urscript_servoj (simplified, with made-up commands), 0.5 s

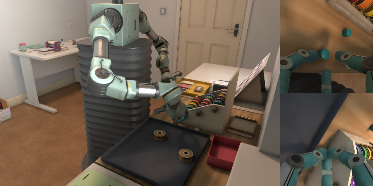R joints 29 57 -50 99 106 -65 -36, 439 -250 61, 14 57 -81, 19 79 59, 0, tips 0 -6 146, 7 5 147, -7 5 147. L joints 29 51 -82 128 22 -49 -129, 340 83 42, 42 -57 -71, 42 -57 71, 33, tips 0 25 146, 21 -12 147, -22 -12 147. Torso joints 411. Base. Camera 540 -1203 594, -28 88 -39, 95 31 1
right: servoj([0.5060, 1.0020, -0.8669, 1.7351, 1.8417, -1.1385, -0.6336])
right: rq_move(255)
right: set_thumb([0.000, -0.006, 0.146])
right: set_index([0.007, 0.005, 0.147])
right: set_middle([-0.007, 0.005, 0.147])
left: servoj([0.5015, 0.8845, -1.4333, 2.2267, 0.3841, -0.8632, -2.2585])
left: rq_move(195)
left: set_thumb([0.000, 0.025, 0.146])
left: set_index([0.021, -0.012, 0.147])
left: set_middle([-0.022, -0.012, 0.147])
set_torso([0.411])
set_base([0.000, 0.000, 0.0000])

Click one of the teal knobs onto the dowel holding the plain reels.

right: servoj([0.5052, 1.0026, -0.8666, 1.7365, 1.8411, -1.1374, -0.6336])
right: set_thumb([0.000, -0.002, 0.144])
right: set_index([0.002, 0.002, 0.144])
right: set_middle([-0.001, 0.003, 0.144])
left: servoj([0.5158, 0.8067, -1.4415, 2.1384, 0.3858, -0.8524, -2.2674])
left: set_thumb([0.000, 0.025, 0.147])
left: set_index([0.021, -0.013, 0.147])
left: set_middle([-0.021, -0.013, 0.147])
set_base([0.000, 0.000, -0.0001])
